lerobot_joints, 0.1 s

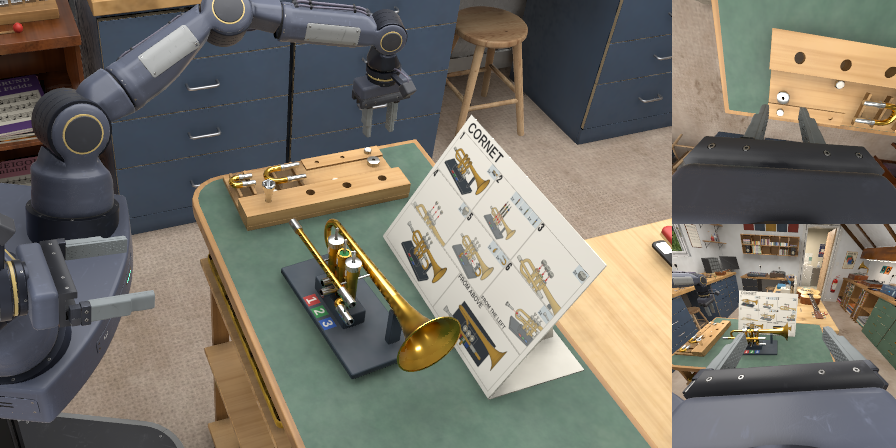R joints 39 -38 -15 137 65 72 59, 292 -262 399, 86 48 -15, 50 -86 13, 110. L joints 37 57 33 40 -47 80 -76, 593 510 115, 3 2 -100, -87 -49 -3, 42. Torso joints 576. Base. Camera 541 -982 1130, -1 76 -65, 99 7 7
{"right_j1.pos": 38.7, "right_j2.pos": -38.0, "right_j3.pos": -15.4, "right_j4.pos": 136.9, "right_j5.pos": 64.9, "right_j6.pos": 72.3, "right_j7.pos": 59.2, "right_grip.pos": 100, "left_j1.pos": 37.1, "left_j2.pos": 56.9, "left_j3.pos": 32.5, "left_j4.pos": 40.1, "left_j5.pos": -46.6, "left_j6.pos": 80.3, "left_j7.pos": -75.7, "left_grip.pos": 39, "t1.pos": 575.7, "forward.pos": 0.0, "left.pos": 0.0, "turn_left.pos": 0.0}

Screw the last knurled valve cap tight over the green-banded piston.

{"right_j1.pos": 38.7, "right_j2.pos": -38.1, "right_j3.pos": -15.5, "right_j4.pos": 137.0, "right_j5.pos": 64.9, "right_j6.pos": 72.4, "right_j7.pos": 59.2, "right_grip.pos": 100, "left_j1.pos": 37.1, "left_j2.pos": 62.4, "left_j3.pos": 31.0, "left_j4.pos": 34.4, "left_j5.pos": -46.3, "left_j6.pos": 80.6, "left_j7.pos": -76.3, "left_grip.pos": 39, "t1.pos": 575.8, "forward.pos": 0.0, "left.pos": 0.0, "turn_left.pos": 0.0}
